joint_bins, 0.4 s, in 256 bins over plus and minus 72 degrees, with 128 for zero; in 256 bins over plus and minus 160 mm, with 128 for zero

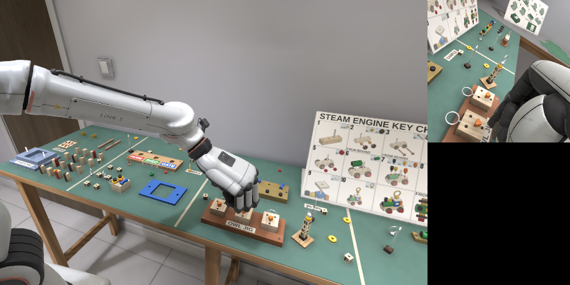R joints 41 -7 121 -64 55 75, 365 -426 91, 7 -15 -99, -18 -98 13, 0, tips 30 63 114, 25 68 177, 9 61 106, -14 57 94, -32 55 85. Torso joints 364. Camera -124 -455 530, 87 19 -45, 23 -97 2

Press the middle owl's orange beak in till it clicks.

128 128 128 128 128 128 0 128 128 128 128 128 128 128 128 128 128 128 128 128 128 128 128
